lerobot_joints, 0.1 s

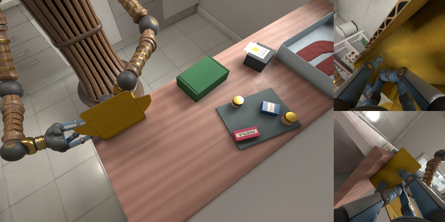R joints 47 39 -50 79 94 -92 -75, 729 -186 830, 3 90 -44, 1 44 90, 0, tips 0 30 159, 33 14 189, -1 47 192, -33 4 190. L joints 21 54 -66 80 81 -79 -43, 718 -109 812, -11 -63 -77, -6 78 -63, 0, tips 0 -17 162, 32 -6 189, -2 -22 187, -32 -3 190. Torso joints 240. Base. Camera 1218 7 1575, -42 19 -89, 54 84 -8
{"right_j1.pos": 47.4, "right_j2.pos": 39.4, "right_j3.pos": -50.1, "right_j4.pos": 78.9, "right_j5.pos": 93.6, "right_j6.pos": -91.6, "right_j7.pos": -74.9, "right_grip.pos": 0, "right_thumb_x.pos": 0.0, "right_thumb_y.pos": 30.1, "right_thumb_z.pos": 158.6, "right_index_x.pos": 33.0, "right_index_y.pos": 13.5, "right_index_z.pos": 189.0, "right_middle_x.pos": -1.0, "right_middle_y.pos": 46.5, "right_middle_z.pos": 192.1, "right_ring_x.pos": -32.6, "right_ring_y.pos": 3.8, "right_ring_z.pos": 189.9, "left_j1.pos": 21.3, "left_j2.pos": 53.5, "left_j3.pos": -65.6, "left_j4.pos": 80.0, "left_j5.pos": 80.6, "left_j6.pos": -78.9, "left_j7.pos": -42.5, "left_grip.pos": 0, "left_thumb_x.pos": 0.0, "left_thumb_y.pos": -17.3, "left_thumb_z.pos": 161.6, "left_index_x.pos": 32.2, "left_index_y.pos": -5.6, "left_index_z.pos": 189.3, "left_middle_x.pos": -1.6, "left_middle_y.pos": -21.5, "left_middle_z.pos": 186.9, "left_ring_x.pos": -32.0, "left_ring_y.pos": -3.0, "left_ring_z.pos": 189.7, "t1.pos": 239.8, "forward.pos": 0.0, "left.pos": 0.0, "turn_left.pos": 0.0}

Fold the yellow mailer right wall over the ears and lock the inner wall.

{"right_j1.pos": 47.2, "right_j2.pos": 39.0, "right_j3.pos": -51.1, "right_j4.pos": 80.1, "right_j5.pos": 91.5, "right_j6.pos": -90.6, "right_j7.pos": -73.5, "right_grip.pos": 0, "right_thumb_x.pos": 0.0, "right_thumb_y.pos": 30.6, "right_thumb_z.pos": 157.8, "right_index_x.pos": 33.0, "right_index_y.pos": 7.5, "right_index_z.pos": 190.0, "right_middle_x.pos": -1.0, "right_middle_y.pos": 22.5, "right_middle_z.pos": 187.1, "right_ring_x.pos": -32.2, "right_ring_y.pos": 3.9, "right_ring_z.pos": 189.9, "left_j1.pos": 21.1, "left_j2.pos": 53.7, "left_j3.pos": -65.5, "left_j4.pos": 79.9, "left_j5.pos": 80.9, "left_j6.pos": -79.1, "left_j7.pos": -42.7, "left_grip.pos": 0, "left_thumb_x.pos": 0.0, "left_thumb_y.pos": -22.4, "left_thumb_z.pos": 157.0, "left_index_x.pos": 31.9, "left_index_y.pos": -4.8, "left_index_z.pos": 189.3, "left_middle_x.pos": 1.4, "left_middle_y.pos": -26.3, "left_middle_z.pos": 188.5, "left_ring_x.pos": -31.8, "left_ring_y.pos": -3.2, "left_ring_z.pos": 189.6, "t1.pos": 239.0, "forward.pos": 0.0, "left.pos": 0.0, "turn_left.pos": 0.0}
